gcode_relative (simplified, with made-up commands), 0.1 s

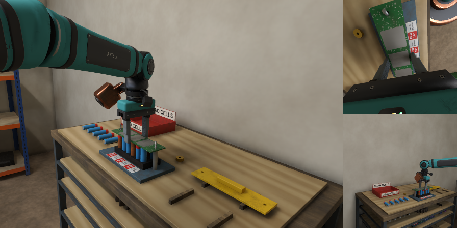R 541 -70 97, 0 0 -100, -78 63 0, 55. Base. Camera -169 -297 377, 95 16 -26, 18 -98 5

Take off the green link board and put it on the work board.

G91 G1 X-0.4 Y-0.3 Z13.6 A0.0 B0.0 C0.0 S49.3
